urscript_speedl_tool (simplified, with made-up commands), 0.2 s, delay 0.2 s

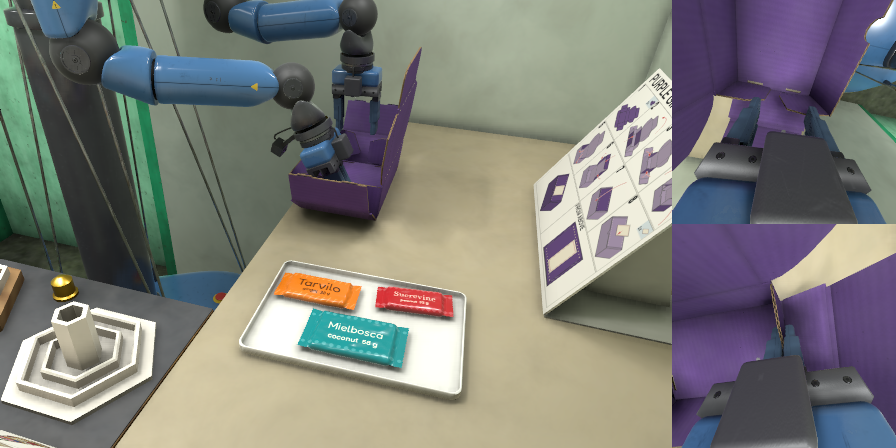R 38 449 791, 45 88 -12, -26 0 -96, 7. L 59 394 1012, 5 100 -1, -96 5 26, 64. Base. Camera 483, 2 54 84, 100 -4 0

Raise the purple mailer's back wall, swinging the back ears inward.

right: speedl(in_tool([0.000, 0.000, 0.000, 0.00, 0.00, 0.00]), a=5)
right: rq_move(240)
left: speedl(in_tool([0.003, -0.043, 0.028, -0.09, 0.00, 0.00]), a=5)
left: rq_move(80)
set_base([0.000, 0.000, 0.00])
